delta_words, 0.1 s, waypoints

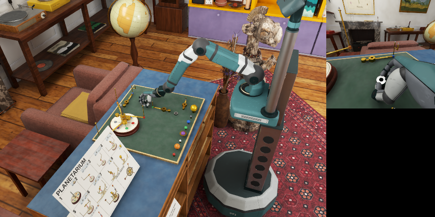R -193 1223 1433, -51 77 -39, -60 0 80, 11, tips 17 28 106, 18 64 108, 7 43 71. Base. Camera 1241, -3 66 75, 100 4 0

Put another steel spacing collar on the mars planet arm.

R left 7 up 59 near 17 tipaway 0 close 11t501504499i501495498m500500495 B500500500
